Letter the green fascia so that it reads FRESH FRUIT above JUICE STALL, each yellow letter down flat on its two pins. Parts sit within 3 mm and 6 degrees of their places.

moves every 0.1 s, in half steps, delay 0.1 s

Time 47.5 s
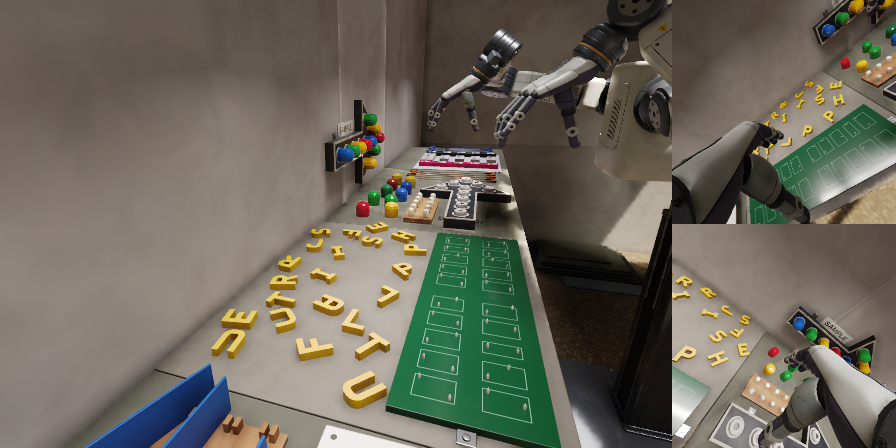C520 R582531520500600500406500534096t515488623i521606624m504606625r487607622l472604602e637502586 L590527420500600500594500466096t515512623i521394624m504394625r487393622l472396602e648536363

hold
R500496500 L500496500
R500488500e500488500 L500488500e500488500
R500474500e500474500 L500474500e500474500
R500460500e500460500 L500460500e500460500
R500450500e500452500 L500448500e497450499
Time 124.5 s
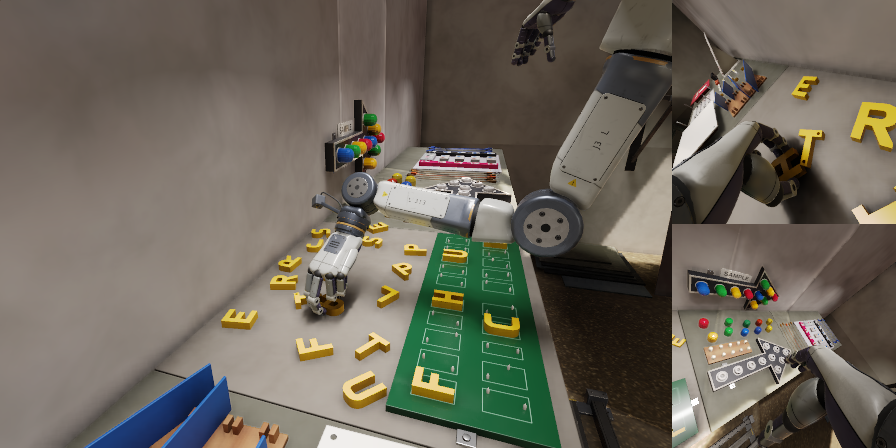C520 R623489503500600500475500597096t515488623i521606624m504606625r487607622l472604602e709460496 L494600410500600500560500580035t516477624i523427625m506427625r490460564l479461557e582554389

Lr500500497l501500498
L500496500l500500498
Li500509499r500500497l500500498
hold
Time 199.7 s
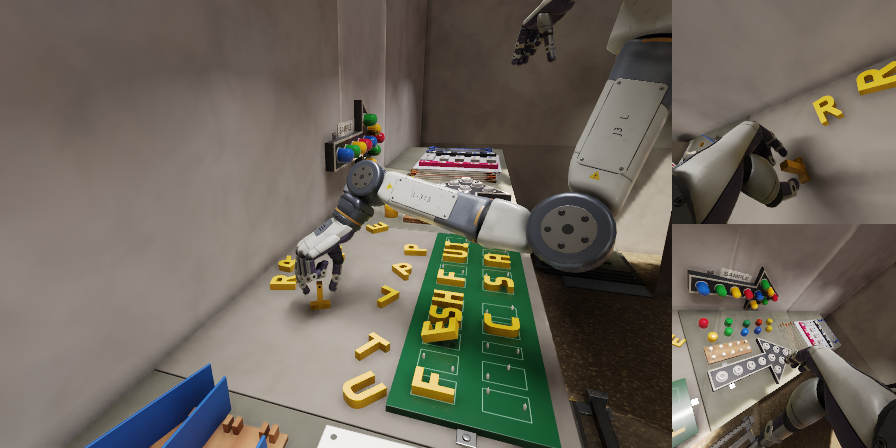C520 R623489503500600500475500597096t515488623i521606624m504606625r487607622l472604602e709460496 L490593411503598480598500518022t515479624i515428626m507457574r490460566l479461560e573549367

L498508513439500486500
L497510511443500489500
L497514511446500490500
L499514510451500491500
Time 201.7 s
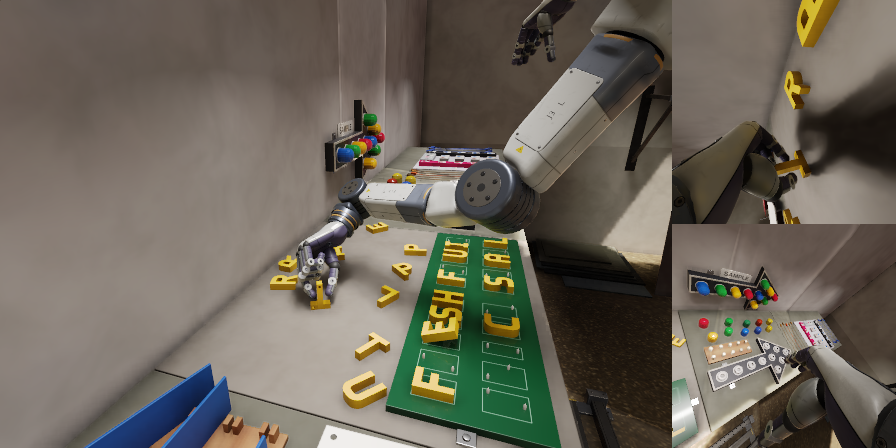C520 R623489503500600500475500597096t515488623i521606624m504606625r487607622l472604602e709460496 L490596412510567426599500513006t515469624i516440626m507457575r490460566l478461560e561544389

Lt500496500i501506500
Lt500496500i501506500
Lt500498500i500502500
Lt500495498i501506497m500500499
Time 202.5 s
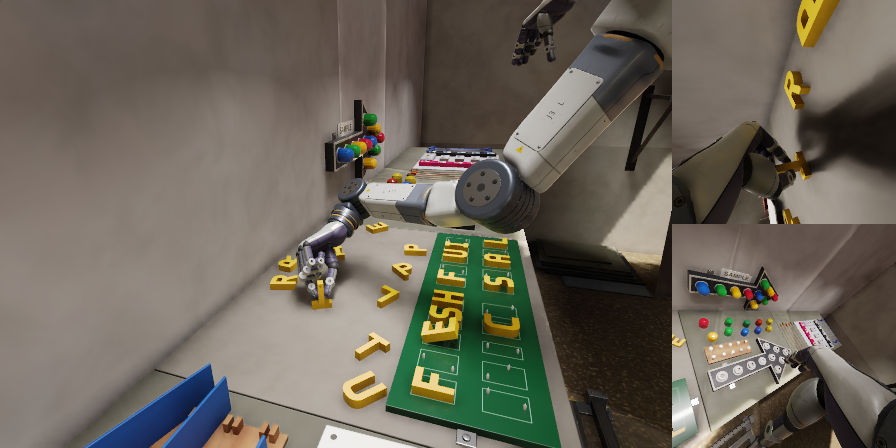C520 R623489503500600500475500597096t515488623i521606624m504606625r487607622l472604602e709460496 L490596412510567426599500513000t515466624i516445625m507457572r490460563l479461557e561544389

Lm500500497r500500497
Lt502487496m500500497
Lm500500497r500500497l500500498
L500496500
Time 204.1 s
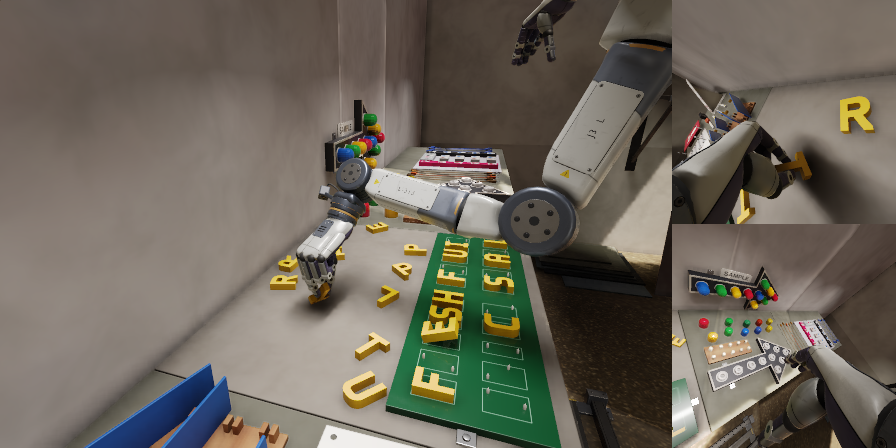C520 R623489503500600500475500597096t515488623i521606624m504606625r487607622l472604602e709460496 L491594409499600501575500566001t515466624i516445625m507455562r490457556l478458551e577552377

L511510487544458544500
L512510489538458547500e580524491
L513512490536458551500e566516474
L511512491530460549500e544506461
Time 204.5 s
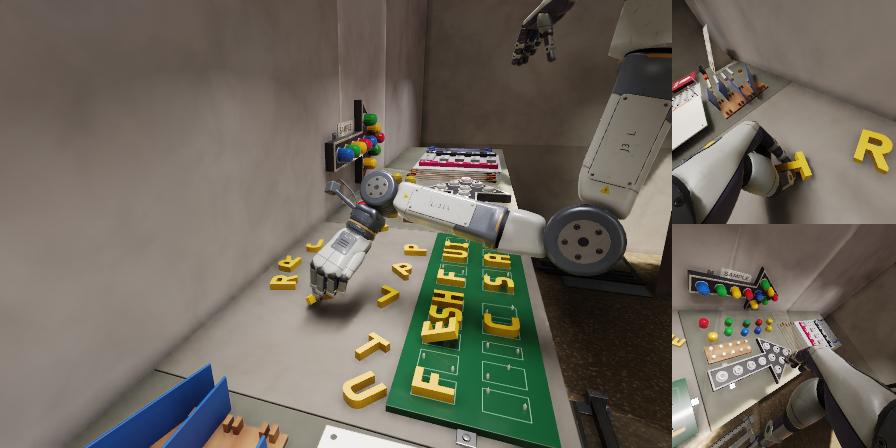C520 R623489503500600500475500597096t515488623i521606624m504606625r487607622l472604602e709460496 L492596408470593520556500583001t515466624i516445625m507455562r490457556l478458551e591556374

L510514494527464547500e527498459
L509516495521468541500e514496469
L508518498516476532500e503496477
L503518498509484520500e497498486
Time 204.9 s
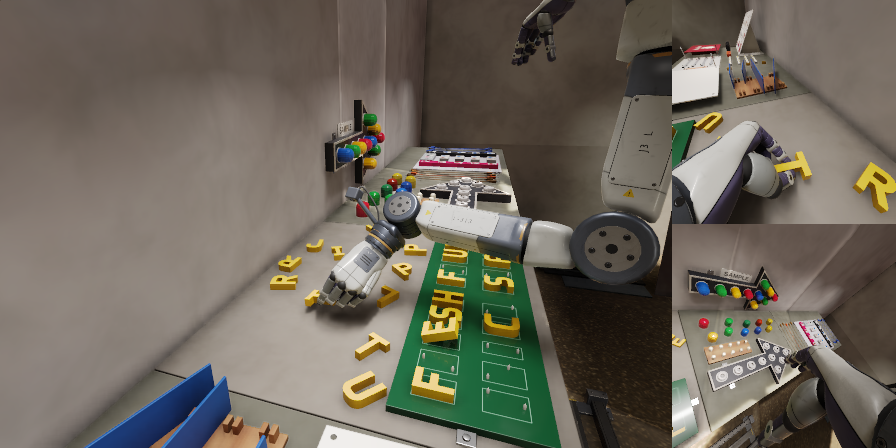C520 R623489503500600500475500597096t515488623i521606624m504606625r487607622l472604602e709460496 L493598407441578524538500593001t515466624i516445625m507455562r490457556l478458551e595556368

L502516499e495498496
L500512500e498500501
L500508500500500500500e499500503
Lt501493498i501507498
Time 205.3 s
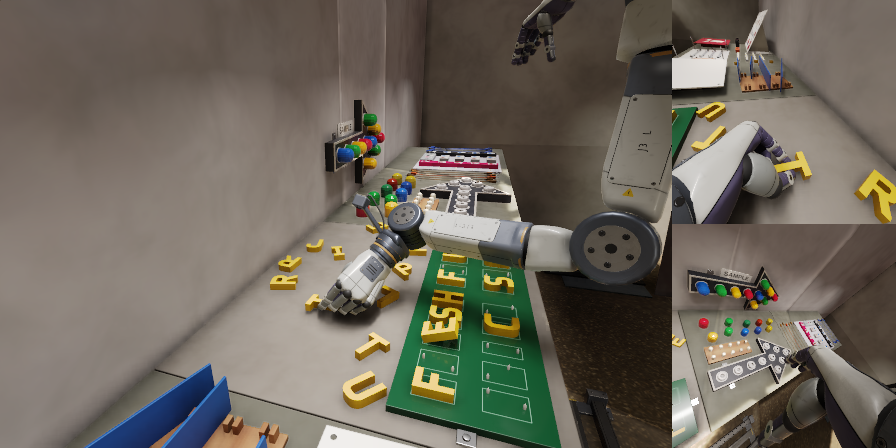C520 R623489503500600500475500597096t515488623i521606624m504606625r487607622l472604602e709460496 L493601407438575523534500594001t515466624i516445625m507455562r490457556l478458551e594556367

Lt500499500i500501500
Lt500502500i500498500
Lt500504500i500496499
Lt500511500i499487499m500500502r500501502l500501501
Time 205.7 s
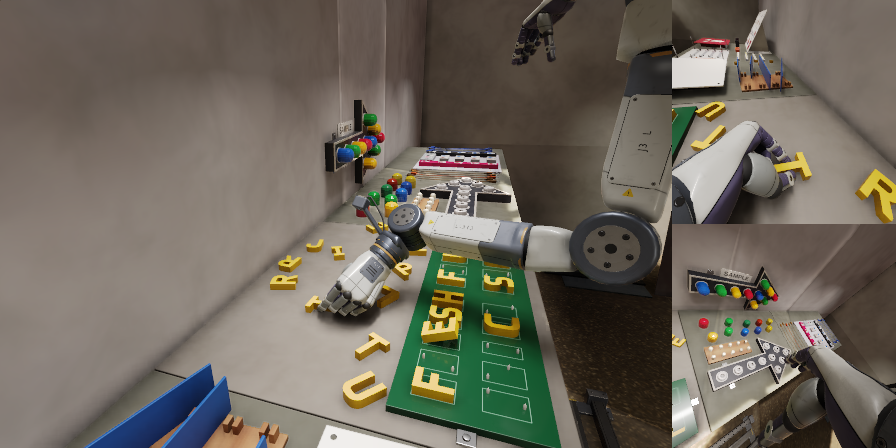C520 R623489503500600500475500597096t515488623i521606624m504606625r487607622l472604602e709460496 L493601407438575523534500594004t515468624i516443626m507455562r490457556l478458551e594556367

Lt500512500i499486499m500503504r500500504l500500503
Lt500506500i499490500m500501505r500501504l500501503
Lt500501500i500497500m500502508r500503504l501502506
L500492500t500498500m499500506r500503504
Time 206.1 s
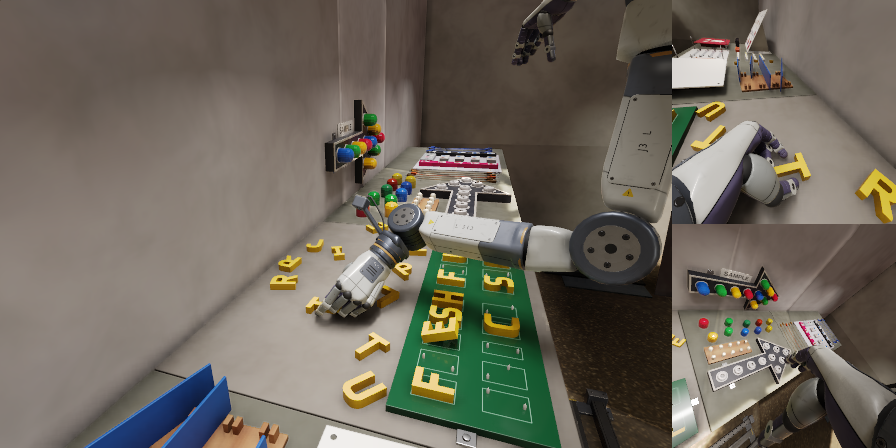C520 R623489503500600500475500597096t515488623i521606624m504606625r487607622l472604602e709460496 L493601407438575523534500594019t515477624i515430625m507457568r490458560l478460555e594556367

L500478500m499500506r500502504l500500503
L499460498497508495500m500500502r500500502l500500502
L496446498494522485500m500500502r500500502
L496448498492526482500m500499501r500500502e476484454
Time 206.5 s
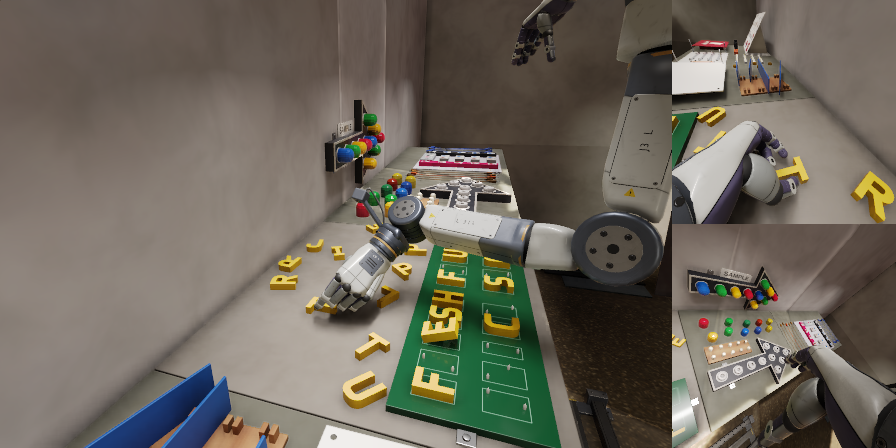C520 R623489503500600500475500597096t515488623i521606624m504606625r487607622l472604602e709460496 L493594407442577525540500592017t515476624i515430625m506457573r490460564l478460559e594555364

L497468499496518489500l501500501
hold
hold
hold
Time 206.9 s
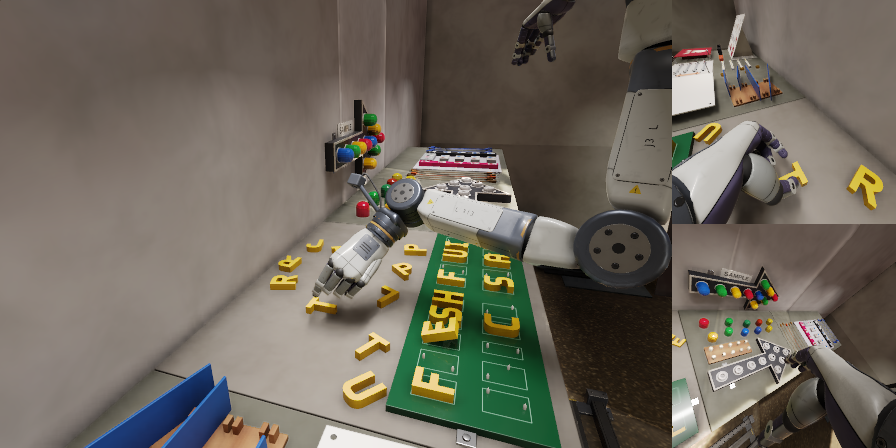C520 R623489503500600500475500597096t515488623i521606624m504606625r487607622l472604602e709460496 L493590407448581528547500588018t515476624i515430625m506456574r490460566l479461559e591554360

hold
Lt500503501i500495502m500500505
Lt500514502i502486502m499496521
Lt500527501i505473501m498474543
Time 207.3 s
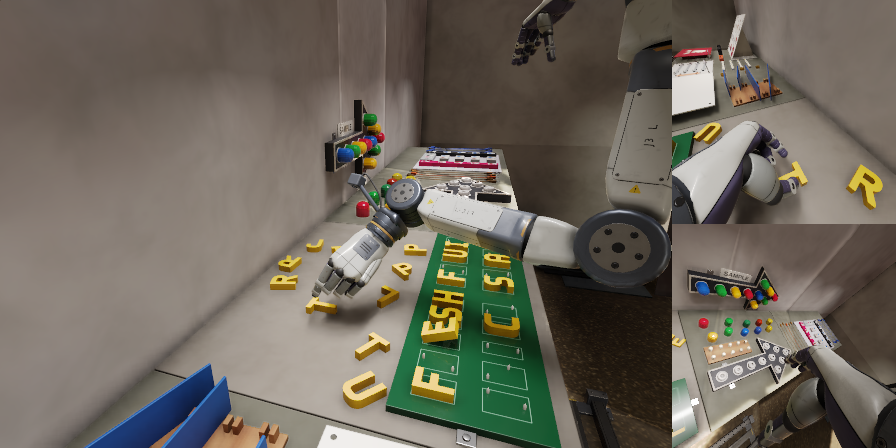C520 R623489503500600500475500597096t515488623i521606624m504606625r487607622l472604602e709460496 L493590407448581528547500588024t515480625i516425627m506457581r490460566l479461559e591554360

Lt500531498i507471498m498449545
Lt500523497i506481498m501449529
Li504490497m502460509
Lm502481500
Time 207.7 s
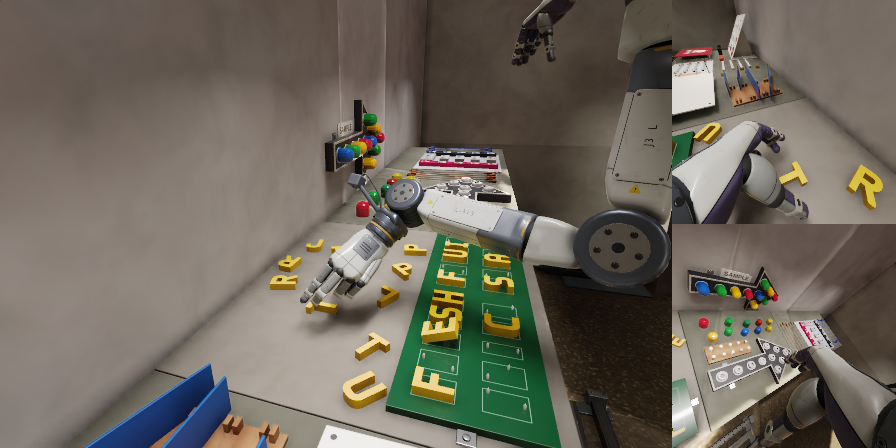C520 R623489503500600500475500597096t515488623i521606624m504606625r487607622l472604602e709460496 L493590407448581528547500588095t515510624i523397625m505403626r490460566l479461559e591554360

Lm501491499
hold
hold
hold
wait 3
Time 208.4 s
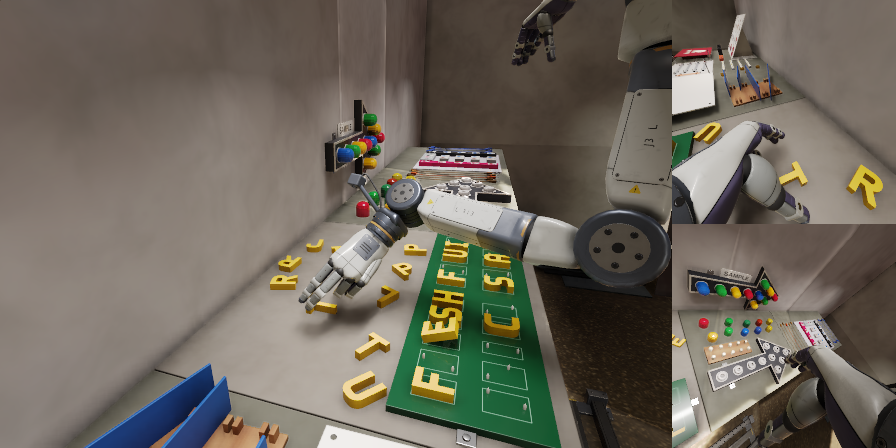C520 R623489503500600500475500597096t515488623i521606624m504606625r487607622l472604602e709460496 L493590407448581528547500588096t515512623i524394624m506394625r490460566l479461559e591554360

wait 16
L500500500499502498500t500498501i500501501m500502501
L500498500498506497500t500484501i500517501m500513500
L497496499497512495500i500516501
L496496500494524490500t501488500i500513500m500511499
L495496499489536485500t501495500i500504500m500505500
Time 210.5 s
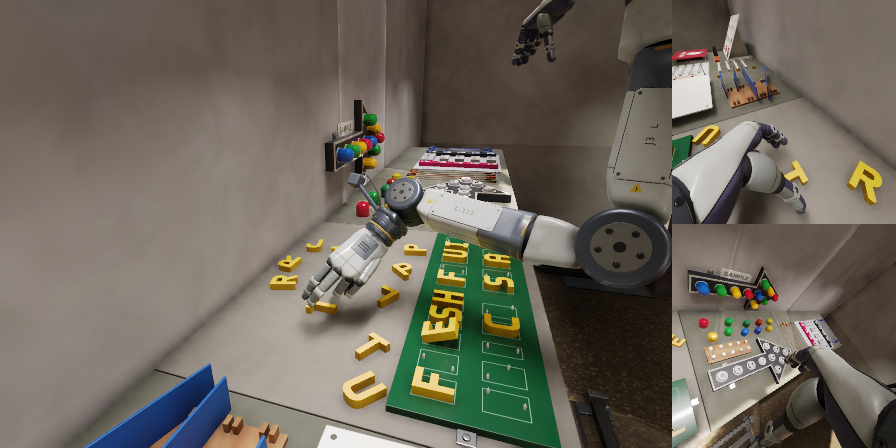C520 R623489503500600500475500597096t515488623i521606624m504606625r487607622l472604602e709460496 L492590407453583530553500585074t515497626i524410625m506407625r490460566l479461559e590552358

L493496500484550479500m500505500
L493496500480558477500t500499498m500505500e448452433
L492496502475564477500t500502500i500503500m500505500
L493498504473566481500t500498500i500501500m500501500
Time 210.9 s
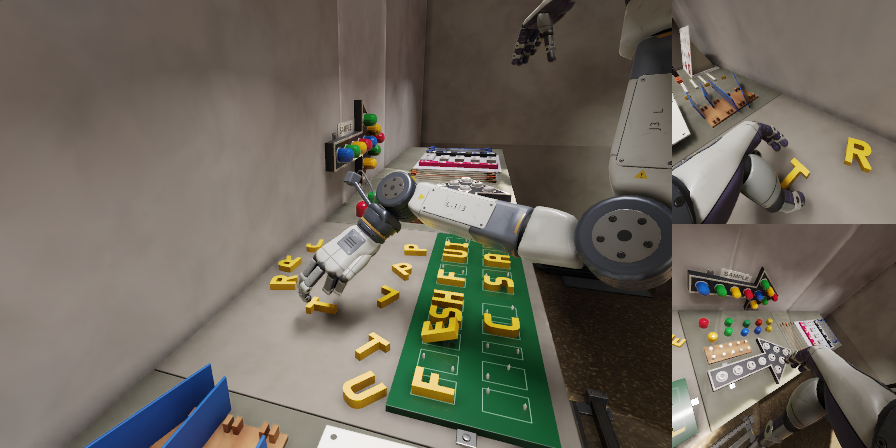C520 R623489503500600500475500597096t515488623i521606624m504606625r487607622l472604602e709460496 L492590407476592531580500560068t515495625i524413626m506413625r490460566l479461559e581544346

L494500506472566484500t500495500i500502500m500502500e435434450
L494498506469566486500t500498500i500499500m500499501
L496498505466564489500
L497498506467564494500m500499500
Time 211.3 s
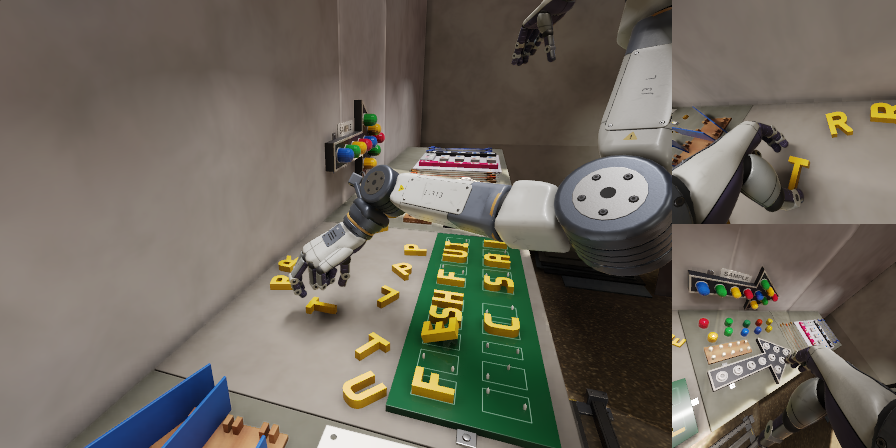C520 R623489503500600500475500597096t515488623i521606624m504606625r487607622l472604602e709460496 L492590408496598517598500521065t515493625i524413626m506412626r490460566l479461559e568532338

L497502506468566497500
L497504506468564500500e444434486
L500508504471556502500
L500510504475548505500
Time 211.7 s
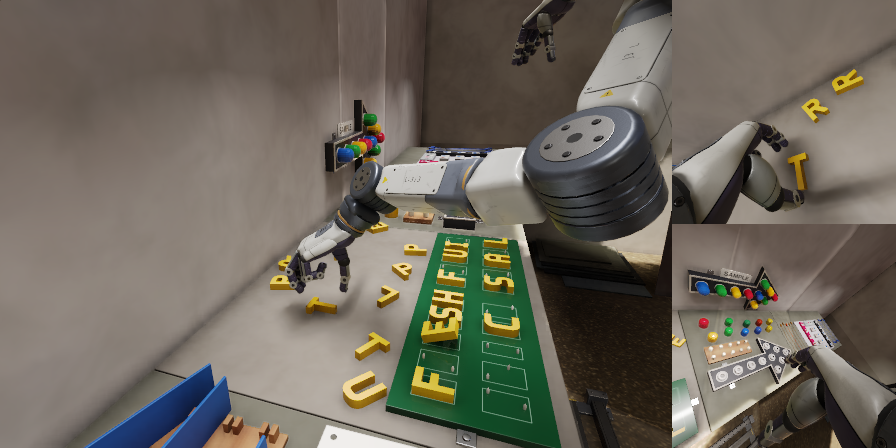C520 R623489503500600500475500597096t515488623i521606624m504606625r487607622l472604602e709460496 L491591408499600496598500479066t515494625i524413626m506412625r490460566l479461559e558520336

L501516502484534504500
L501518502490520503500
L501512502496510500500
hold
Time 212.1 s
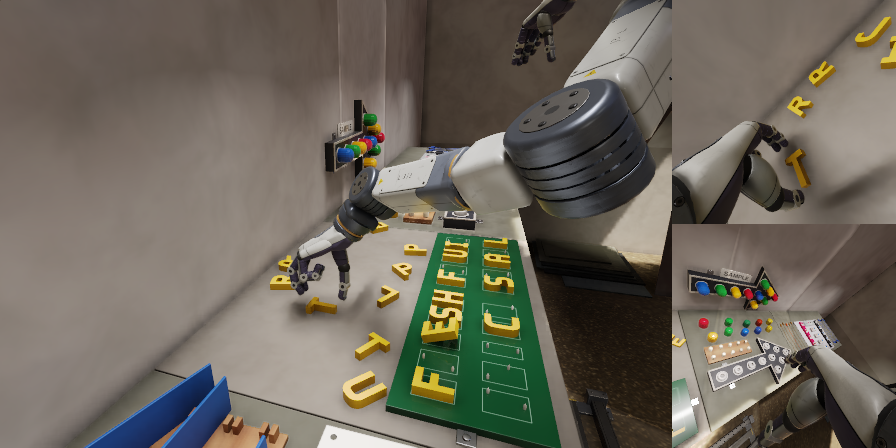C520 R623489503500600500475500597096t515488623i521606624m504606625r487607622l472604602e709460496 L492594408496599488593499463066t515494625i524413626m506412625r490460566l479461559e555517336

hold
hold
L500514500501498502500
L498528501
L498536501501498502500
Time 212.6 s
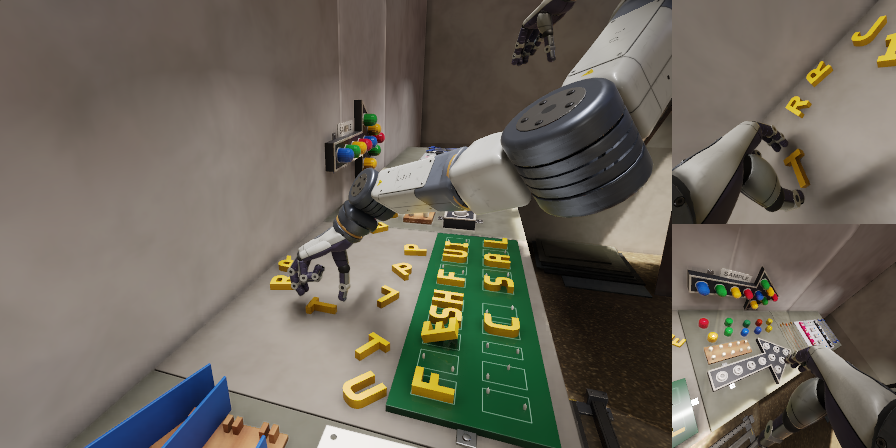C520 R623489503500600500475500597096t515488623i521606624m504606625r487607622l472604602e709460496 L491596408496599488593500463066t515494625i524413626m506412625r490460566l479461559e555519337

L498532501t500496500i500505500m500506500
L500524500t500490500i500511500m500512500
L500514500t500490500i500511500m500512500
L500506500t500491500i500505500m500505500
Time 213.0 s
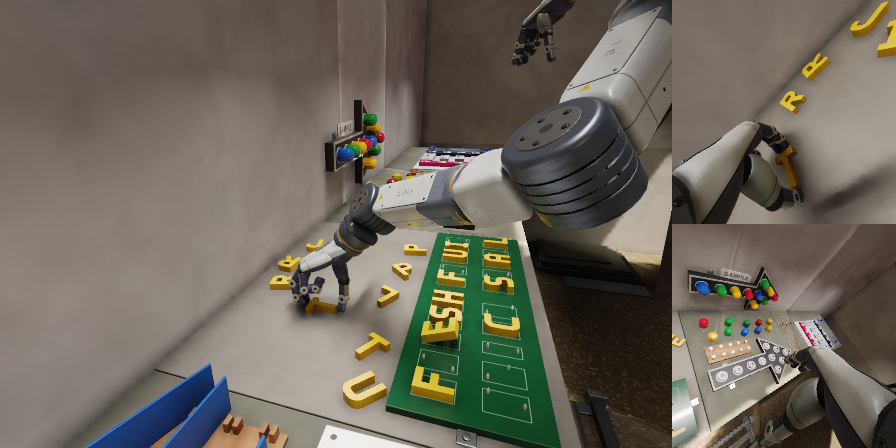C520 R623489503500600500475500597096t515488623i521606624m504606625r487607622l472604602e709460496 L491601408495599489593500464052t515488625i524421626m506421625r490460566l479461559e556521339

Lt500499500i500501500m500501500
Lt500492499i500503499m500503499r500499499l500500499
Lt501486498i500507499m500507498r500500497l500500497
Lt501484498m500508498
L502498499t501483498i499509499m500509498r500500497
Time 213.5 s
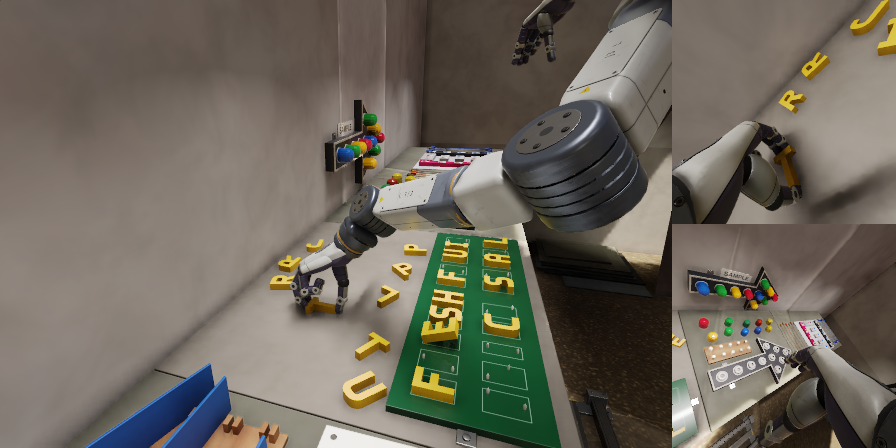C520 R623489503500600500475500597096t515488623i521606624m504606625r487607622l472604602e709460496 L491601408495599489593501464050t515487624i524421625m506421625r490460563l479460557e556522339

L502488499r500500497l501499498
L500484500i499509499l501499498e492486493
Lr500500497l501499498
Lr500500497l500500498
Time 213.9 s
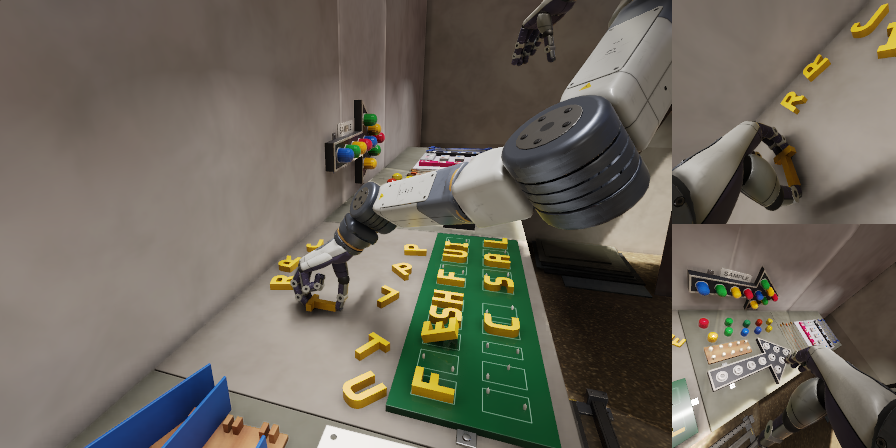C520 R623489503500600500475500597096t515488623i521606624m504606625r487607622l472604602e709460496 L491599408495599489593500464050t515487625i524422625m507422625r490460560l479459555e556520338

L500498500
Lr500499498l500500498
L500496500
L500488500
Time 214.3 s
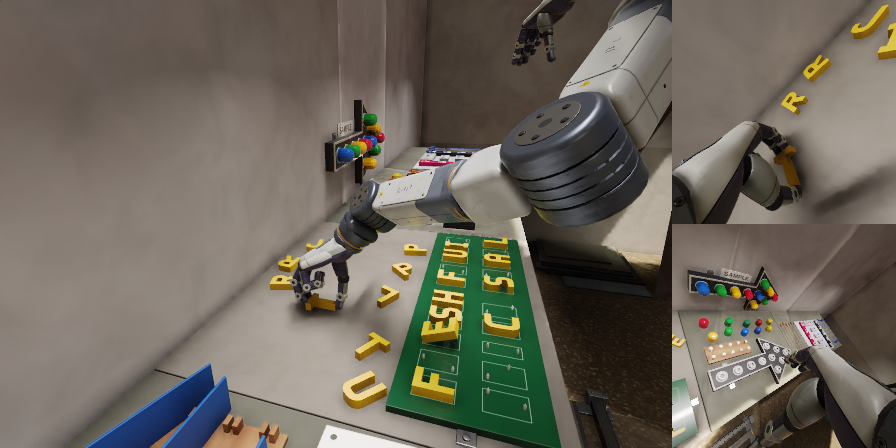C520 R623489503500600500475500597096t515488623i521606624m504606625r487607622l472604602e709460496 L491598408495599489593500464050t515487625i524422625m507422625r491459558l479459553e555520338

L503476501r499499499l500499499
L517464506
L536456511
L571464519r500499499l500499499
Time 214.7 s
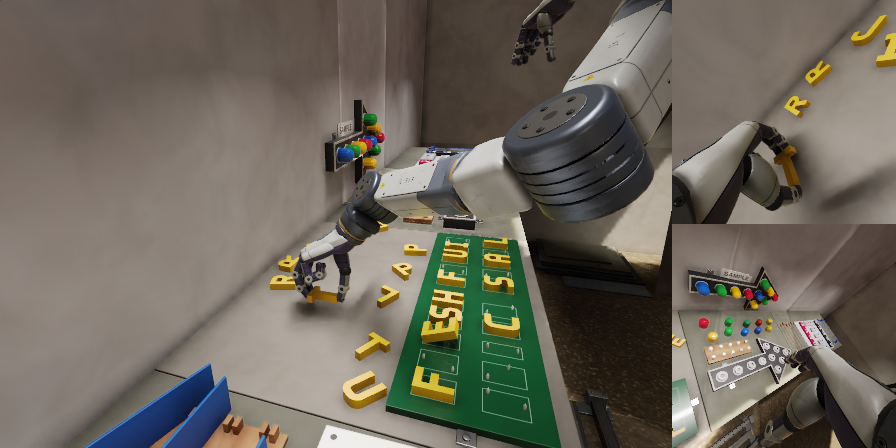C520 R623489503500600500475500597096t515488623i521606624m504606625r487607622l472604602e709460496 L494593409495599489593500464050t515487625i524422625m507422625r490459557l478458552e556518335

L599476529e530514483
L618490534e535524489
L621496535502498499500e535530496
L621500535e537536500
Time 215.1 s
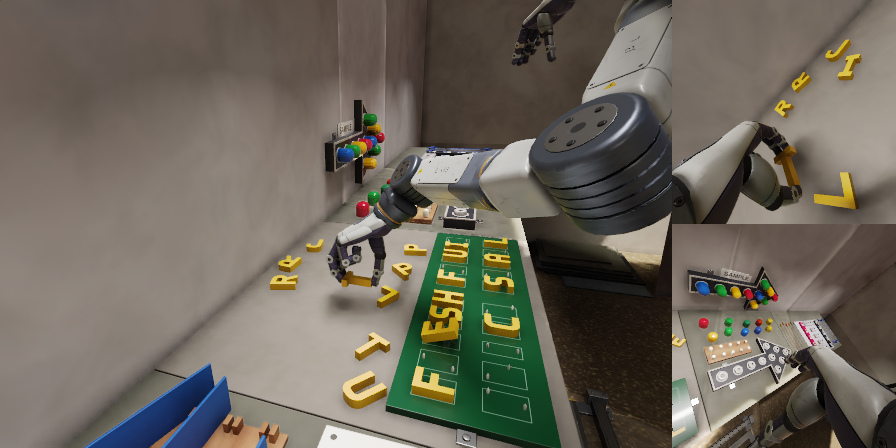C520 R623489503500600500475500597096t515488623i521606624m504606625r487607622l472604602e709460496 L515589415495599489593501464050t515487625i524422625m507422625r490458556l478458551e562522333

L619500536e535540505
L619498536e535542512
L618500534e538544518
L621500535e541548523
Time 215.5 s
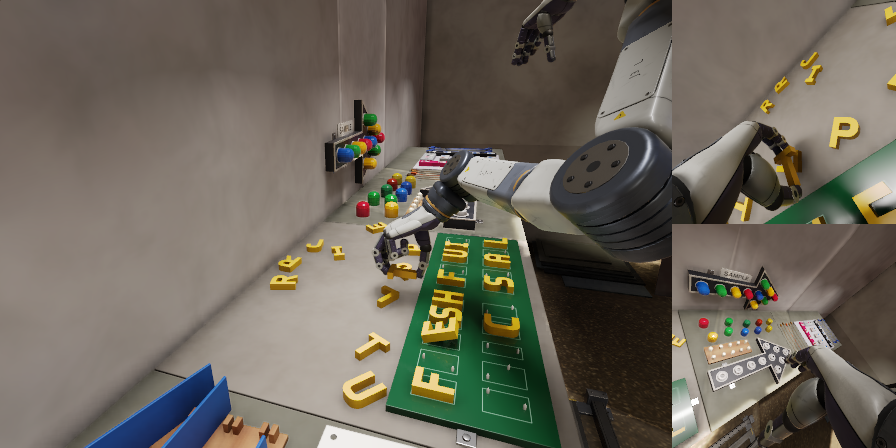C520 R623489503500600500475500597096t515488623i521606624m504606625r487607622l472604602e709460496 L541589422495599490594501465050t515487625i524422625m507422625r490458556l478458551e569530334

L621500535e544550528
L619498536e547552533
L621500535501498497500e551552537
L619502536e558552541
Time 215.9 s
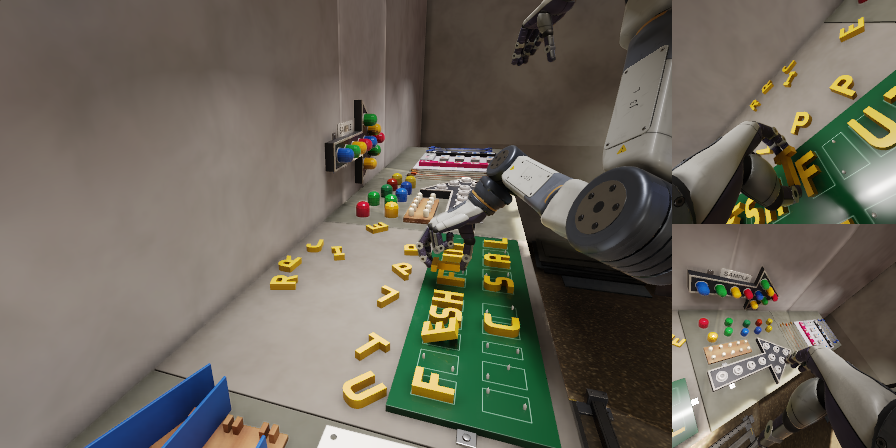C520 R623489503500600500475500597096t515488623i521606624m504606625r487607622l472604602e709460496 L561589427495599490594501465050t515487625i524422625m507422625r490458556l478458551e578539340

L619506536e562552543
L605510530500500500500e559544538
L588514526e551534533
L561518518e538522522
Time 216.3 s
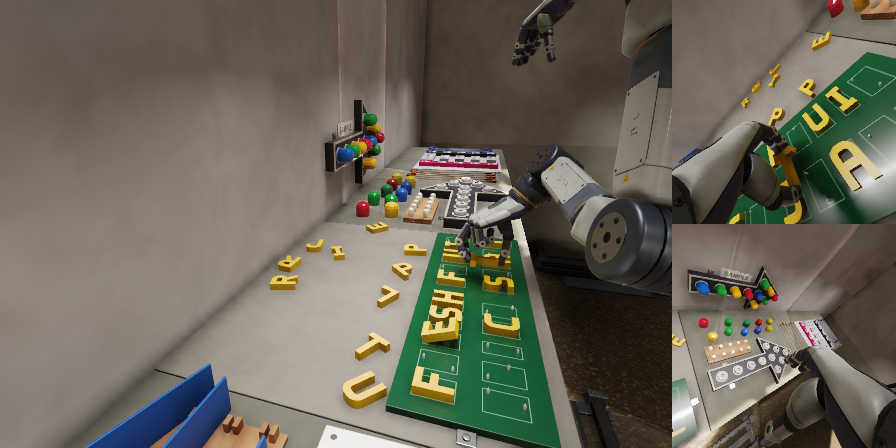C520 R623489503500600500475500597096t515488623i521606624m504606625r487607622l472604602e709460496 L583591434496599490594501466050t515487625i524422625m507422625r490458556l478458551e590548347

L538520510e524512514
L516516504
hold
hold
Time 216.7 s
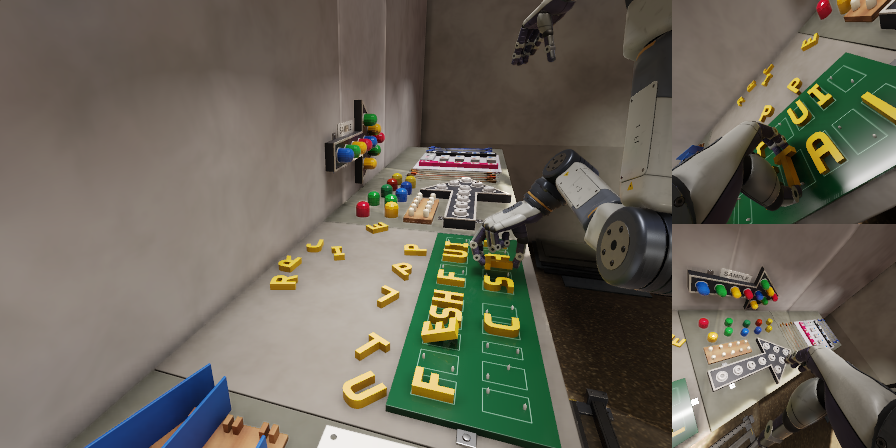C520 R623489503500600500475500597096t515488623i521606624m504606625r487607622l472604602e709460496 L586593435496599490594500466050t515487625i524422625m507422625r490458556l478458551e593550349

hold
L499506498
L499512498500498500500
L499516498
L500512500
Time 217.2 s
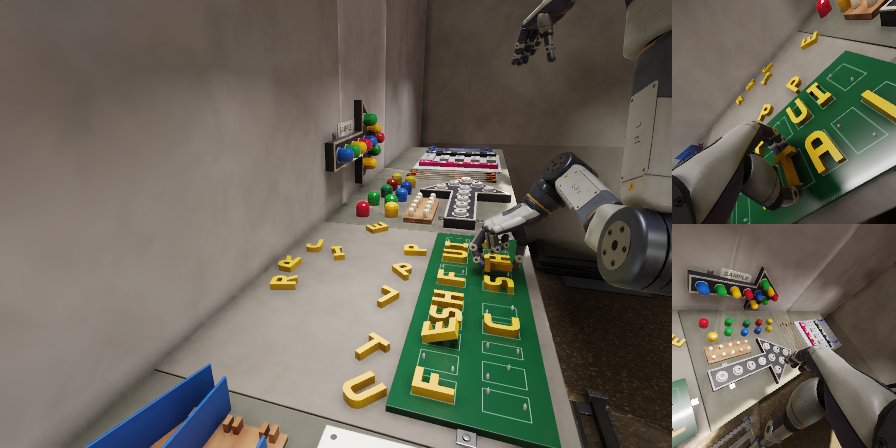C520 R623489503500600500475500597096t515488623i521606624m504606625r487607622l472604602e709460496 L586595434496599490594500466050t515487625i524422625m507422625r490458556l478458551e593550349

L500510500
L500510500
L500512500
L500512500
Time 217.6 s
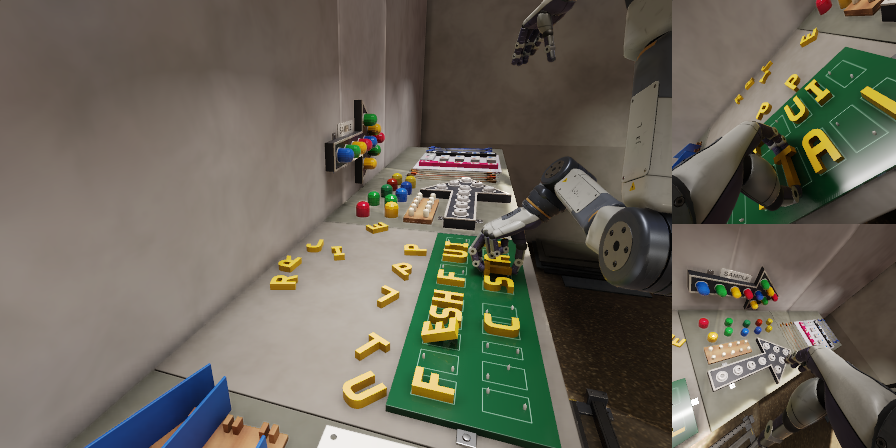C520 R623489503500600500475500597096t515488623i521606624m504606625r487607622l472604602e709460496 L586597434496599490594500466050t515487625i524422625m507422625r490458556l478458551e593550349

L500514500
L500516500t502483498m499509498r500499500
hold
hold
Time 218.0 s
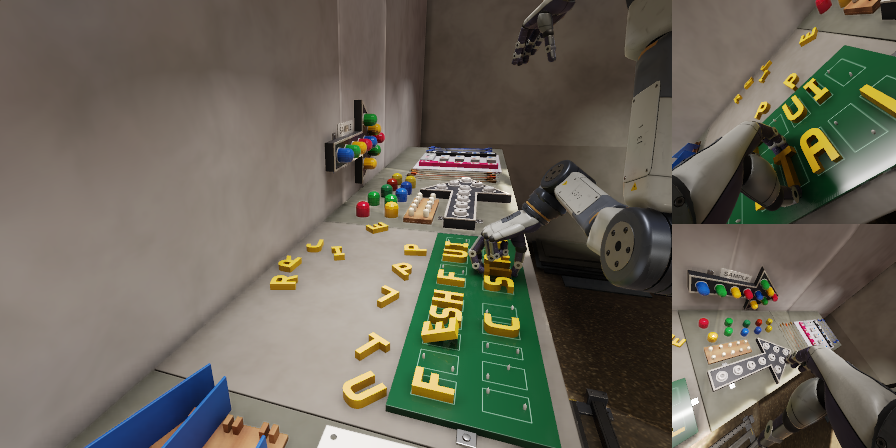C520 R623489502500600500475500597096t515488623i521606624m504606625r487607622l472604602e709460496 L586598434496599491594501466050t515487624i523422625m506422625r490457556l478458551e594550349

hold
L501510497t502487499i500506500m500506499
L501506497t501496500i500502500m500502500
L501504497t500501500i500499500m500499500
Lt500503500i500497500m500497500
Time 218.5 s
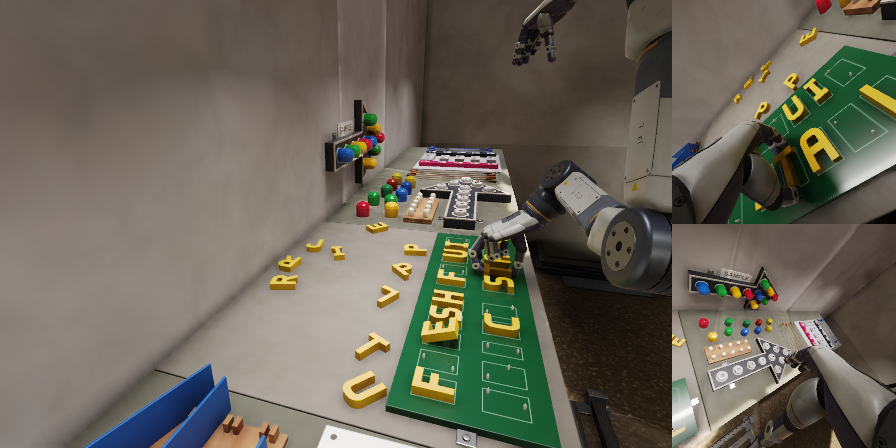C520 R623489503500600500475500597096t515488623i521606624m504606625r487607622l472604602e709460496 L586598434496599490594501466052t515488625i523422625m506421625r490457556l478458551e594550349

L500502500t500505500i500495500m500495500
L500500500t500505500i500492500m500493500r500502503l501502502
L500490500t500503500i500492500m500495500r500502506l500501503
L497478499t500502500i500491500m500496500r500500505l501502505
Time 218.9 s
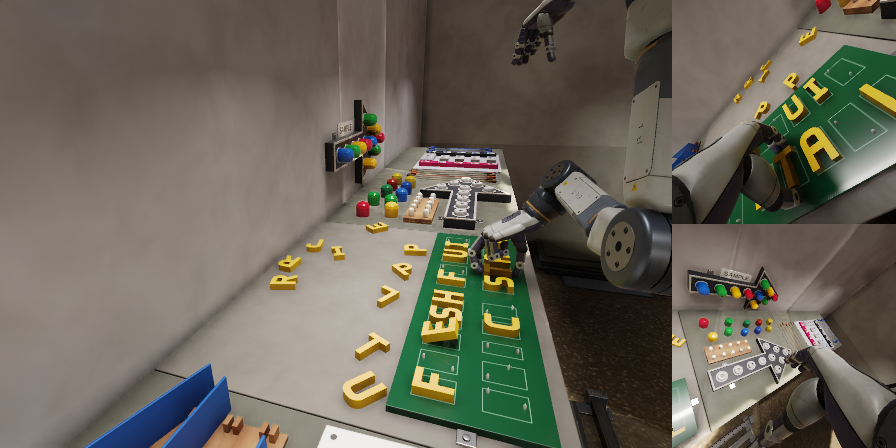C520 R623489503500600500475500597096t515488623i521606624m504606625r487607622l472604602e709460496 L586597434496599490594500466064t515493625i523415625m506415625r490459559l478459553e594550349

L484462500i500497500r500501503l500501503
L464454498502498499500r500500502l501503504e472492500
L430460498i500502500r500500502l500502503
L401476496502496499500r500500502
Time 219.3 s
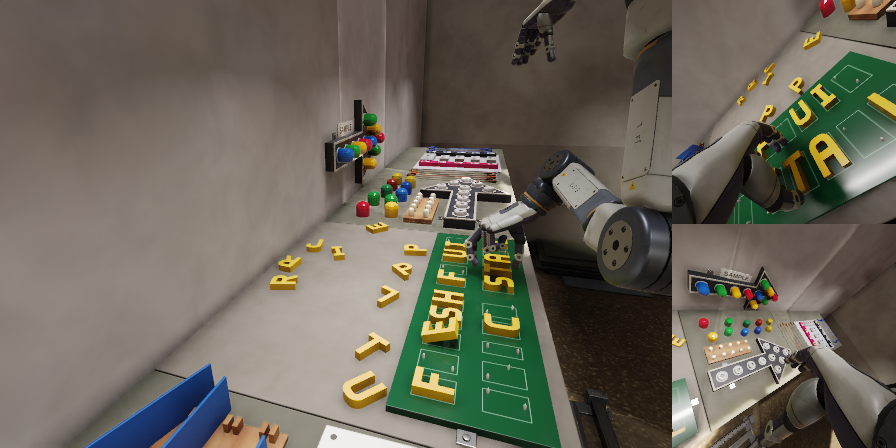C520 R623489503500600500475500597096t515488623i521606624m504606625r487607622l472604602e709460496 L582591434496600491594500467067t515494625i523411625m506413625r490459562l479461557e589548348

L384490495502496499500r500500502
L380498495503494498500r500500502l500499501e444472486
L378500496r500500502e443470489
L381500497503494501500e448472493
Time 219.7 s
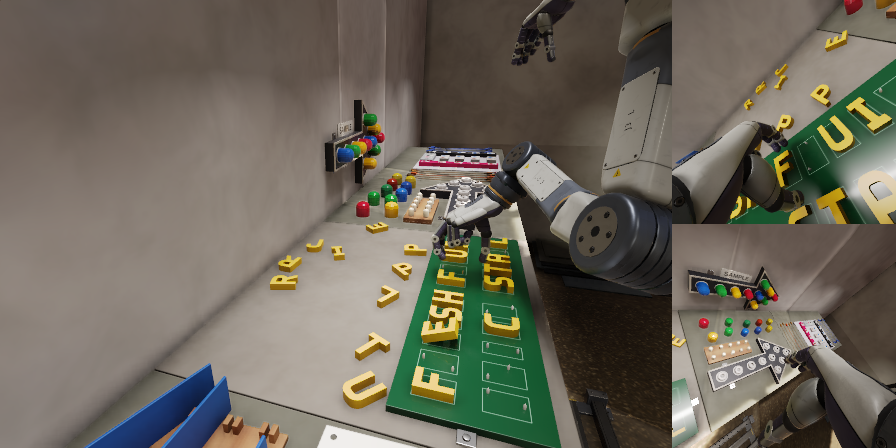C520 R623489503500600500475500597096t515488623i521606624m504606625r487607622l472604602e709460496 L558589434498600492595499470067t515494625i523412625m506413625r490459565l478461559e579543346

L380502495503494501500r500501501e454474496
L381502494504494500500e455476498
L380502495e457476501
L380500495503496501500e457478506
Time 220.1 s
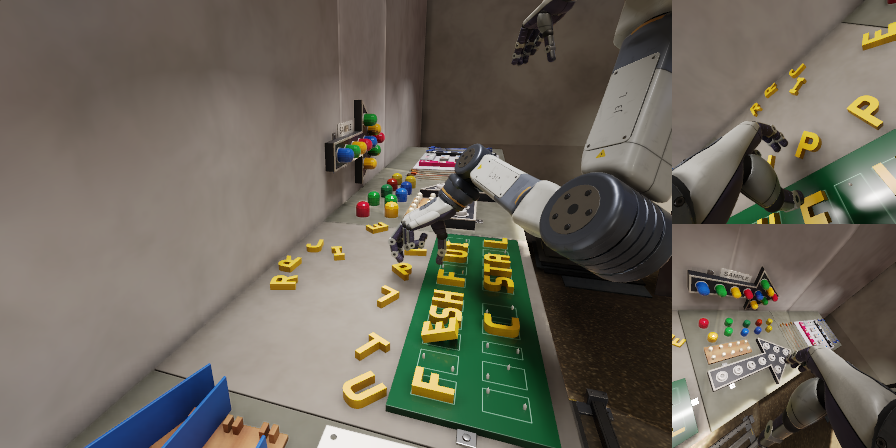C520 R623490503500600500475500597096t515488623i521606624m504606625r487607622l472604602e709460496 L535589433499600494596499473067t515494625i523412625m506413625r490460566l478461559e570539346

L380500495503494501500e459480512
L380502495504494500500e459480517
L381502497504494500500e459480521
L381502497
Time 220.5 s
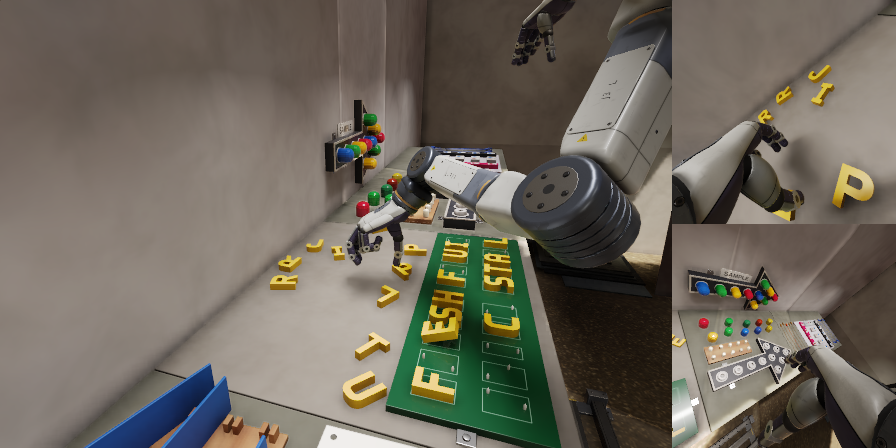C520 R623489503500600500475500597096t515488623i521606624m504606625r487607622l472604602e709460496 L514590433500600496597499476067t515494625i523412625m506413625r490460566l478461559e562534349

L381502494503496501500
L380500495503494501500
L380504495504494500500
L383506497503494501500
